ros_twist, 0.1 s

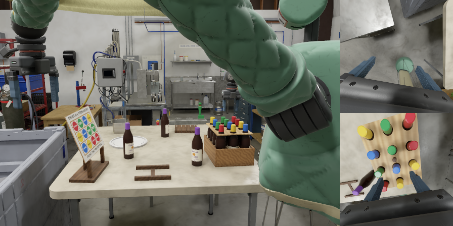R 485 -788 331, 2 0 -100, -85 -53 -1, 70. L 726 416 547, 0 0 -100, 0 -100 0, 110. Base. Camera 54 937 667, 44 -88 -20, -90 -45 -1

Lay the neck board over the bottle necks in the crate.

right_twist: {linear: {x: -0.120, y: 0.159, z: 0.177}, angular: {x: 0.00, y: 0.00, z: 0.00}}
right_gripper: {position: 0.073}
left_twist: {linear: {x: 0.000, y: 0.000, z: 0.000}, angular: {x: 0.00, y: 0.00, z: 0.00}}
left_gripper: {position: 0.110}
cmd_vel: {linear: {x: 0.000, y: 0.000}, angular: {z: 0.00}}
